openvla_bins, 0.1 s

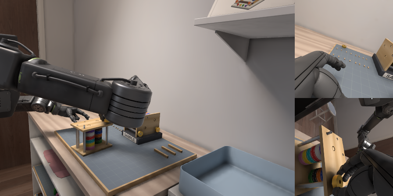R -172 87 824, -17 79 58, -98 -19 -3, 18, tips 12 21 104, 20 52 106, 5 50 104, -9 36 47, -18 35 43. L -333 108 982, 76 61 -21, -37 15 -92, 76, tips 13 4 104, 19 -83 106, 5 -86 105, -8 -33 55, -18 -33 49. Base. Camera 401, 6 -98 -20

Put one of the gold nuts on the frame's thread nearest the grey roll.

128 128 128 128 128 128 61 128 128 128 128 128 128 128 128 128 128 128 128 128 128 128 128 128 128 128 128 128 169 128 126 128 128 129 128 128 130 128 128 128 128 128 128 128 128 128 128
